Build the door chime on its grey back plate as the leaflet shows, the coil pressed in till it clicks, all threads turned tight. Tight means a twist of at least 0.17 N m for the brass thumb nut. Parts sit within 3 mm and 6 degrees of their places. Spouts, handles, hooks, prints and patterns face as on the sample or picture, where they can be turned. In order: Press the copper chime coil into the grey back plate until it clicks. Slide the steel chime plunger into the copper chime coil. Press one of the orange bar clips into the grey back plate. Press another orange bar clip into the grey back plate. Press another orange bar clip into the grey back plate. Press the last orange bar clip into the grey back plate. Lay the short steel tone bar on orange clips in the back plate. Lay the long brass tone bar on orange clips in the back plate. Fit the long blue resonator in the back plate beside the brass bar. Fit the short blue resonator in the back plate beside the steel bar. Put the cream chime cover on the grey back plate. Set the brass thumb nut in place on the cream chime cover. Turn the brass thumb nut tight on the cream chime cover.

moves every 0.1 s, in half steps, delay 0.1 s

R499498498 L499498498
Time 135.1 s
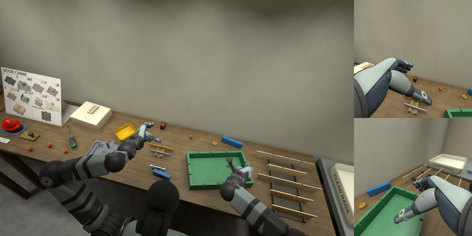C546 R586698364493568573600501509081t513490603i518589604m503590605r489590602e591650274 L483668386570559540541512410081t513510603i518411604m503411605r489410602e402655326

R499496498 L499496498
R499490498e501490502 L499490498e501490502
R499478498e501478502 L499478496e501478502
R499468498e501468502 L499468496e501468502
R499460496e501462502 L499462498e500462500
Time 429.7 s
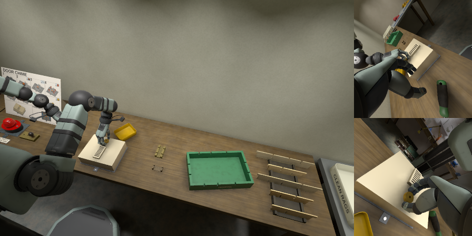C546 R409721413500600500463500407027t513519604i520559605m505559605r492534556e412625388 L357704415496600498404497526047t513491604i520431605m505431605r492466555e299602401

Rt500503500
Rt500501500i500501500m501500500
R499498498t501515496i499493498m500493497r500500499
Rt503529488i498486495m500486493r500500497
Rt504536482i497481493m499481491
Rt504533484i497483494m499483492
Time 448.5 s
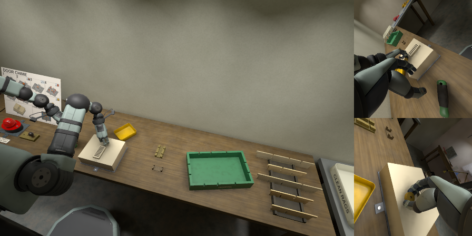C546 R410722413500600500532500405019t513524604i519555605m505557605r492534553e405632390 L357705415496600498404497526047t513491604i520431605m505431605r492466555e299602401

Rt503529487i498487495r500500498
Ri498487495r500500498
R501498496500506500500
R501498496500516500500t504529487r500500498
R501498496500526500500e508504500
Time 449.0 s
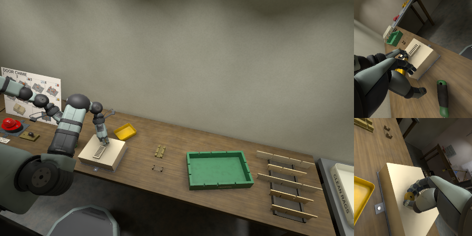C546 R409721413500600500526500404018t512524604i521554605m504557605r492534550e406632390 L357705415496600498404497526047t513491604i520431605m505431605r492466555e299602401

R501498496500534500500
R501498496500540500500t505530486i497487495m500484493r500501498
R501498496500542500500t507531486i497487495
R499498496500542500500t509529487e539510498
R498498494500542500500i497488496r500501499
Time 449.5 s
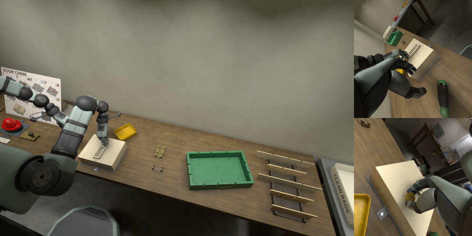C546 R410722413501600500492500400018t506525603i521553604m506558605r492535547e414634390 L357704415496600498404497526047t513491604i520431605m505431605r492466555e299602401

R497498495500540500500t512527488i497489496e542502493
R495496497500540500500i498491497m498483493r500501500
R493496498501532502500t514526489i498492497m498484493
R493498498501518502500t515525490i498493498
Rt516525490
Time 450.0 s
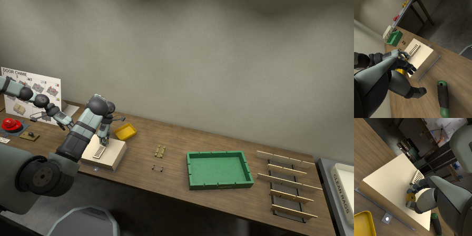C546 R411722412500600500464500407017t505525603i520551604m506558605r492536547e423635388 L358704415496600498404497527047t513491604i520431605m505431605r492466555e299602401

R491496498502502499500t516524490
Rt517524490
Rt516523490i498494497m499484493
R494498500t515523491m499485494
hold
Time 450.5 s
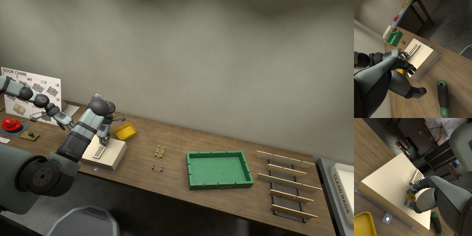C546 R411722412501600500463500407017t509525604i520552604m506558605r492536547e425635388 L358704415496600498404497526047t513491604i520431605m505431605r492466555e299602401

Rt514525489i498492497m498483493
Rt514528487i498491497m498482492
Rt514530486i497488496m498479491
Rt514531485
hold
Ri498489496m501480491
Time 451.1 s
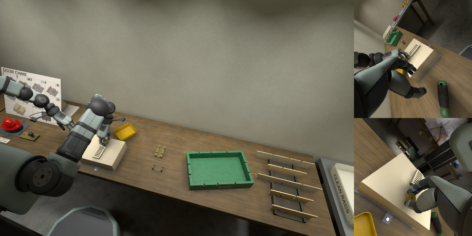C546 R411722412501600500463500407016t512526604i519551604m503558605r492536547e425635388 L358704415496600498404497526047t513491604i520431605m505431605r492466555e299602401

Rt506524489i499491497m502481492
Rt493505498i500495498m502488495
Rt492500501i500497499m500491497
Rt493487505i501506501m500500499r500499503
Rt490472507i501516502m500510501r500499504
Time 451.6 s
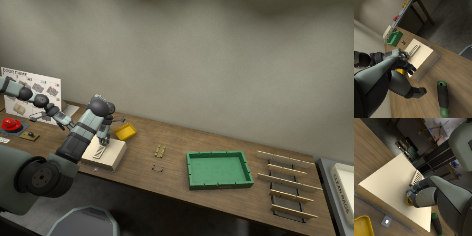C546 R411722411501600499463500407000t523544597i519549604m505554605r492536548e425635388 L358704415496600498404497526047t513491604i520431605m505431605r492466555e299602401

Rt489467507i501518501m500513500r500497506
Rt487461507m500513501r500498506
Rt486461504i500507500m500508500r500499505
Rt486467499m500505500
Rt498495500m500503500r500501501
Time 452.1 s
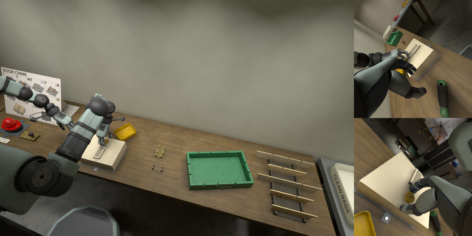C546 R410721413500600500463500407048t511507604i520567605m505568605r492533555e425635388 L357705415496600498404497526047t513491604i520431605m505431605r492466555e299602401

Rt502507500
Rt504512501
R500498494
Rt501503500
R499492496
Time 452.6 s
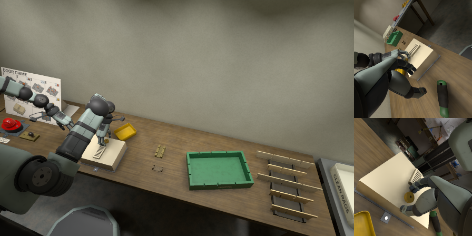C546 R410721413500600500463500407045t512510604i520568605m505568605r492534556e425635388 L357704415496600498404497526047t513491604i520431605m505431605r492466555e299602401

R499476496
R499458498m500499500
R501446498
R499438496
R499428496e478446487
